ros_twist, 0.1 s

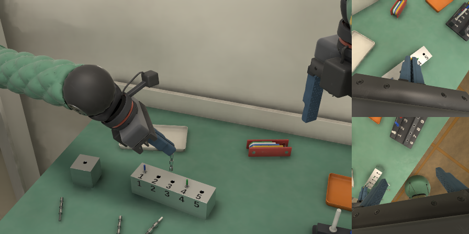R 846 -44 333, 0 0 -100, 0 -100 0, 110. L 732 255 139, 65 -12 -75, -19 -98 -1, 3. Camera 467 -335 655, 36 74 -56, 90 -43 0

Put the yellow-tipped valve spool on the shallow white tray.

right_twist: {linear: {x: 0.000, y: 0.000, z: 0.000}, angular: {x: 0.00, y: 0.00, z: 0.00}}
right_gripper: {position: 0.110}
left_twist: {linear: {x: 0.054, y: 0.101, z: 0.009}, angular: {x: 0.31, y: 0.64, z: -0.19}}
left_gripper: {position: 0.000}
